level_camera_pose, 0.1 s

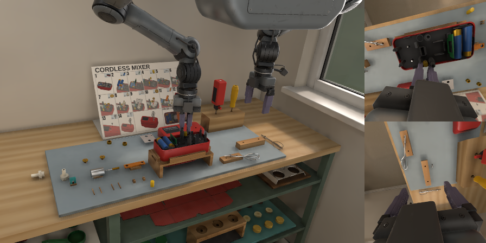R 321 442 1088, 0 100 0, -46 0 89, 94. L 49 515 986, 2 99 -14, -100 0 -9, 14. Base. Camera 642, 3 44 90, 100 -7 0
R580610522500600500454500589094 L512629497502599486400500491014 B500500500

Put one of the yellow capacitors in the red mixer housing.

L512629497502599486400500492025
